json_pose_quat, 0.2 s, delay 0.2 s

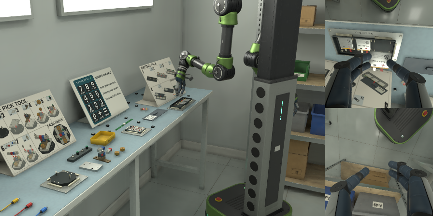R 30 -381 815, 0 0 -100, 67 74 0, 43, tips 0 -30 145, 12 29 147, -12 29 147. L 428 279 986, 16 -3 -99, -46 88 -10, 34, tips 0 26 145, 12 -25 147, -12 -26 146. Base. Camera -1403 1709 1632, 78 -55 -31, -58 -82 0
{"right": {"position": [0.030, -0.381, 0.815], "rotation": [0.000, 0.359, 0.933, -0.002], "gripper": 0.043, "thumb": [0.000, -0.030, 0.145], "index": [0.012, 0.029, 0.147], "middle": [-0.012, 0.029, 0.147]}, "left": {"position": [0.428, 0.279, 0.986], "rotation": [0.073, -0.241, 0.967, -0.033], "gripper": 0.034, "thumb": [0.000, 0.026, 0.145], "index": [0.012, -0.025, 0.147], "middle": [-0.012, -0.026, 0.146]}, "base": [0.000, 0.000, 0.000]}

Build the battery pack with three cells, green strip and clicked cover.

{"right": {"index": [0.012, 0.029, 0.146], "middle": [-0.012, 0.029, 0.146]}, "left": {"position": [0.428, 0.273, 0.937], "rotation": [0.003, -0.275, 0.961, -0.001], "gripper": 0.019, "thumb": [0.000, 0.015, 0.142], "index": [0.012, -0.016, 0.144], "middle": [-0.012, -0.019, 0.145]}}
